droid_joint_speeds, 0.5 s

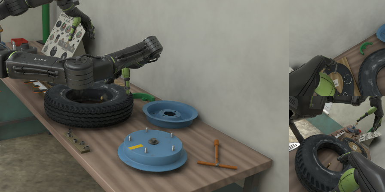R joints 88 60 -74 60 127 -108 -79, 456 -386 153, -15 10 -98, -6 99 11, 96, tips 15 -12 123, 21 106 124, 4 106 125, -13 107 122, -28 104 102. L joints 111 4 -78 81 73 -98 74, 500 -71 283, 0 0 -100, -100 0 0, 96, tips 15 12 123, 21 -106 124, 4 -106 125, -13 -107 122, -28 -104 102. Torso joints 317. Base. Camera -386 -1405 607, 65 67 -34, 73 -68 7

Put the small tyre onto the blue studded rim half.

[0.39, -0.36, -0.61, -0.35, 0.09, -0.12, -0.71, 0.00, 0.000, 0.000, 0.000, 0.000, 0.000, 0.000, 0.000, 0.000, 0.000, 0.000, 0.000, 0.000, 0.000, 0.000, 0.000, 0.01, 0.00, -0.01, 0.00, 0.01, 0.00, 0.00, 0.00, 0.000, 0.000, 0.000, 0.000, 0.000, 0.000, 0.000, 0.000, 0.000, 0.000, 0.000, 0.000, 0.000, 0.000, 0.000, 0.000, 0.000, 0.000, 0.000]
